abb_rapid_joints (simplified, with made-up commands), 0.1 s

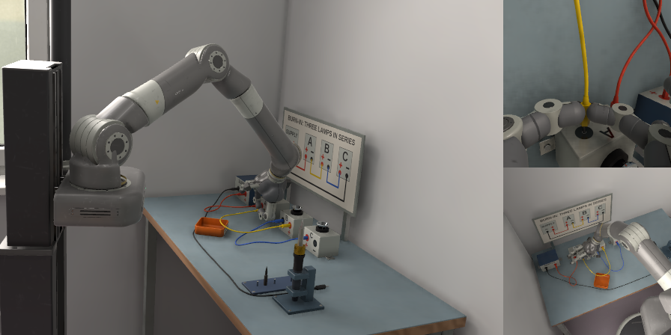R joints -42 56 -16 86 50 60 -139, 544 463 840, -17 54 -83, -24 79 56, 1, tips 0 -15 158, 30 94 176, 0 10 161, -30 94 177. Torso joints 773. Camera 204 -1486 1487, 15 96 -24, 99 -14 7
MoveAbsJ [-41.9,56.1,-16.2,86.2,50.4,60.3,-139.4], v10, fine, tool0;
g_MoveTo 0.9;
Set_thumb [0.0,-14.6,158.3];
Set_index [30.3,94.3,176.1];
Set_middle [0.0,9.6,160.9];
Set_ring [-30.3,94.4,176.6];
Set_torso [772.6];

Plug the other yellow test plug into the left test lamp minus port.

MoveAbsJ [-41.7,56.6,-16.3,85.1,50.0,60.7,-139.0], v50, fine, tool0;
g_MoveTo 0.2;
Set_thumb [0.0,3.7,146.0];
Set_index [30.3,95.1,176.0];
Set_middle [0.0,-18.7,139.5];
